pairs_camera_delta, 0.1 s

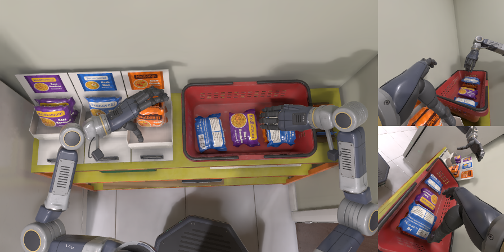R 295 -6 1089, 0 1 100, -100 2 0, 96, tips 15 -19 120, 21 112 121, 4 112 122, -13 113 119, -29 110 98. L -98 -19 1018, 77 15 62, -49 77 42, 96, tips 15 33 110, 21 -126 110, 4 -127 112, -12 -127 108, -30 -122 87. Base. Camera 2061, 0 -26 -96

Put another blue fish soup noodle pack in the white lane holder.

R: position x=+0 y=+0 z=+0 rotation rx=+0.1 ry=-0.1 rz=+0.1 thumb thumb_x=+0 thumb_y=+0 thumb_z=+0 index index_x=+0 index_y=+0 index_z=+0 middle middle_x=+0 middle_y=+0 middle_z=+1 ring ring_x=+0 ring_y=+0 ring_z=+0 little little_x=+0 little_y=+0 little_z=+0 | L: position x=+8 y=+2 z=-4 rotation rx=-6.6 ry=+5.8 rz=-1.6 thumb thumb_x=+0 thumb_y=+0 thumb_z=+0 index index_x=+0 index_y=+0 index_z=+0 middle middle_x=+0 middle_y=+0 middle_z=+0 ring ring_x=+0 ring_y=+0 ring_z=+0 little little_x=+0 little_y=+0 little_z=+1 | base forward=+0 left=+0 turn_left=+0.0
